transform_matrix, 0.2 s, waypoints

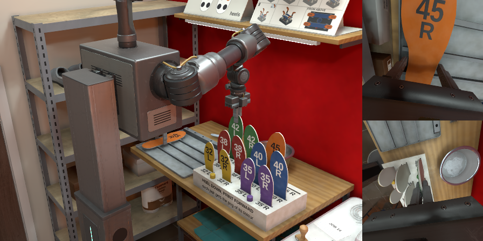R 567 -34 1020, 0 0 -100, 100 -6 0, 4. L 510 472 769, 0 0 -100, -13 -99 0, 76. Base. Camera -682 -1155 1722, 59 71 -39, 76 -65 -4
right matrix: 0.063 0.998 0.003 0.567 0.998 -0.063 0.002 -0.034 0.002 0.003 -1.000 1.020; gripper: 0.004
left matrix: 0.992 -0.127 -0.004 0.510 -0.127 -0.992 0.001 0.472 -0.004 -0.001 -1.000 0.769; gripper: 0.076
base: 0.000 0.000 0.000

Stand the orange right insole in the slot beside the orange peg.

right matrix: 0.063 0.998 0.003 0.567 0.998 -0.063 0.002 -0.034 0.002 0.003 -1.000 1.011; gripper: 0.000
left matrix: 0.991 -0.132 0.004 0.510 -0.132 -0.991 -0.004 0.468 0.005 0.003 -1.000 0.784; gripper: 0.069
